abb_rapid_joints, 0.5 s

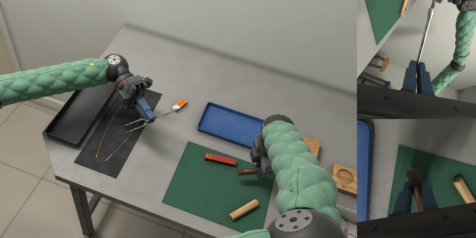R joints -32 122 -2 90 121 -54 73, 696 -759 52, 3 -2 -100, -96 -29 -3, 18. L joints 77 -5 -81 56 -24 75 12, 734 -410 164, -71 -69 -12, 2 -20 98, 5. Torso joints 561. Camera 55 -527 1018, 63 3 -78, 16 -98 9
T_ROB_R: MoveAbsJ [-32.0,121.6,-2.0,89.5,120.6,-54.0,72.6], vmax, fine, tool0;
T_ROB_R: g_MoveTo 18.4;
T_ROB_L: MoveAbsJ [77.3,-5.3,-81.0,56.3,-23.8,75.5,11.6], vmax, fine, tool0;
T_ROB_L: g_MoveTo 4.6;
Set_torso [560.5];

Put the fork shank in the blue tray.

T_ROB_R: MoveAbsJ [-36.1,121.5,-0.8,88.6,119.9,-52.7,72.8], vmax, fine, tool0;
T_ROB_R: g_MoveTo 0.1;
T_ROB_L: MoveAbsJ [73.9,-5.8,-80.2,57.3,-23.7,69.0,10.5], vmax, fine, tool0;
T_ROB_L: g_MoveTo 0.0;
